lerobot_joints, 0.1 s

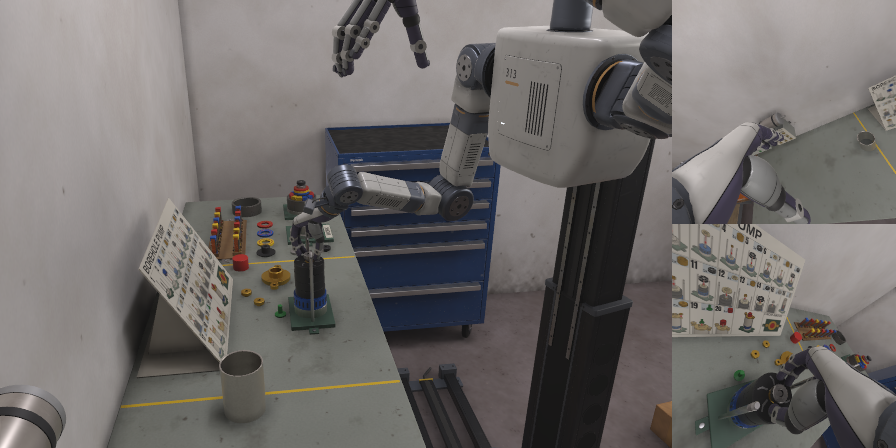R joints 0 12 -4 110 -22 -94 62, 461 -339 976, 0 0 -100, 48 -88 0, 34, tips 15 21 124, 24 71 125, 6 71 125, -10 40 61, -22 40 55. L joints 117 45 -76 101 85 -98 55, 531 191 1496, 0 0 -100, -100 0 0, 96, tips 15 12 123, 21 -106 124, 4 -106 125, -13 -107 122, -28 -104 102. Torso joints 915. Base. Camera 871 873 1589, -34 -86 -39, -93 37 -1
{"right_j1.pos": 0.3, "right_j2.pos": 12.1, "right_j3.pos": -4.0, "right_j4.pos": 110.5, "right_j5.pos": -21.7, "right_j6.pos": -94.0, "right_j7.pos": 62.2, "right_grip.pos": 36, "right_thumb_x.pos": 15.1, "right_thumb_y.pos": 21.4, "right_thumb_z.pos": 124.1, "right_index_x.pos": 23.8, "right_index_y.pos": 70.9, "right_index_z.pos": 125.2, "right_middle_x.pos": 5.9, "right_middle_y.pos": 70.8, "right_middle_z.pos": 125.0, "right_ring_x.pos": -9.9, "right_ring_y.pos": 40.0, "right_ring_z.pos": 60.8, "right_little_x.pos": -21.6, "right_little_y.pos": 40.1, "right_little_z.pos": 54.6, "left_j1.pos": 117.2, "left_j2.pos": 45.2, "left_j3.pos": -75.8, "left_j4.pos": 101.0, "left_j5.pos": 84.6, "left_j6.pos": -98.3, "left_j7.pos": 54.7, "left_grip.pos": 100, "left_thumb_x.pos": 15.1, "left_thumb_y.pos": 12.0, "left_thumb_z.pos": 123.1, "left_index_x.pos": 21.1, "left_index_y.pos": -105.6, "left_index_z.pos": 124.2, "left_middle_x.pos": 4.0, "left_middle_y.pos": -106.2, "left_middle_z.pos": 125.3, "left_ring_x.pos": -12.5, "left_ring_y.pos": -106.9, "left_ring_z.pos": 121.5, "left_little_x.pos": -28.1, "left_little_y.pos": -104.4, "left_little_z.pos": 102.2, "t1.pos": 914.7, "forward.pos": 0.0, "left.pos": 0.0, "turn_left.pos": 0.0}

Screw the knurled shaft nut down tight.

{"right_j1.pos": -0.2, "right_j2.pos": 13.1, "right_j3.pos": -4.2, "right_j4.pos": 110.9, "right_j5.pos": -20.2, "right_j6.pos": -92.9, "right_j7.pos": 61.1, "right_grip.pos": 36, "right_thumb_x.pos": 15.4, "right_thumb_y.pos": 21.8, "right_thumb_z.pos": 124.4, "right_index_x.pos": 23.8, "right_index_y.pos": 71.1, "right_index_z.pos": 125.1, "right_middle_x.pos": 5.8, "right_middle_y.pos": 71.0, "right_middle_z.pos": 125.0, "right_ring_x.pos": -9.9, "right_ring_y.pos": 40.2, "right_ring_z.pos": 64.9, "right_little_x.pos": -21.2, "right_little_y.pos": 38.8, "right_little_z.pos": 57.8, "left_j1.pos": 117.2, "left_j2.pos": 45.2, "left_j3.pos": -75.8, "left_j4.pos": 101.0, "left_j5.pos": 84.6, "left_j6.pos": -98.3, "left_j7.pos": 54.7, "left_grip.pos": 100, "left_thumb_x.pos": 15.1, "left_thumb_y.pos": 12.0, "left_thumb_z.pos": 123.1, "left_index_x.pos": 21.1, "left_index_y.pos": -105.6, "left_index_z.pos": 124.2, "left_middle_x.pos": 4.0, "left_middle_y.pos": -106.2, "left_middle_z.pos": 125.3, "left_ring_x.pos": -12.5, "left_ring_y.pos": -106.9, "left_ring_z.pos": 121.5, "left_little_x.pos": -28.1, "left_little_y.pos": -104.4, "left_little_z.pos": 102.2, "t1.pos": 914.9, "forward.pos": 0.0, "left.pos": -0.1, "turn_left.pos": 0.0}
